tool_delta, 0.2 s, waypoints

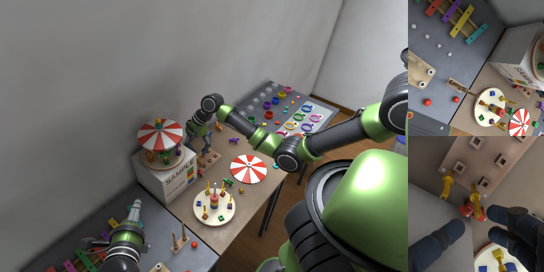R -23 820 753, 7 98 -18, 100 -7 -1, 21, tips 0 -19 145, 12 18 147, -12 19 147. L -175 597 276, -20 81 55, 16 -52 84, 126, tips 0 75 145, 12 -74 147, -12 -74 147. Base. Camera 934, 0 70 72, 100 0 0

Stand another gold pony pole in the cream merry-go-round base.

R501500505500500500501t500499500i500500500m500500500 L500500500 B500500500
